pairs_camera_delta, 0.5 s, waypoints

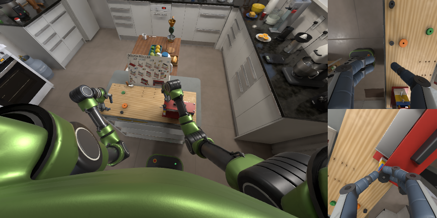R 24 -90 889, 0 46 89, 50 77 -40, 15, tips 0 -16 144, 12 9 144, -12 22 147. L -383 -29 766, 1 47 89, 26 -85 45, 36, tips 0 27 145, 12 -26 146, -12 -26 147. Base. Head 8 62. Camera 1825, 0 -47 -88

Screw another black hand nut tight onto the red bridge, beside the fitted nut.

R: position x=-6 y=+2 z=-6 rotation rx=-0.2 ry=-0.1 rz=+0.3 grip=+7 thumb thumb_x=+0 thumb_y=-5 thumb_z=+1 index index_x=+0 index_y=+4 index_z=+1 middle middle_x=+0 middle_y=+4 middle_z=+0 | L: position x=-1 y=+10 z=+59 rotation rx=-0.2 ry=+3.3 rz=+6.3 grip=+4 thumb thumb_x=+0 thumb_y=+2 thumb_z=+0 index index_x=+0 index_y=-2 index_z=+0 middle middle_x=+0 middle_y=-2 middle_z=+0 | base forward=+0 left=+0 turn_left=+0.0
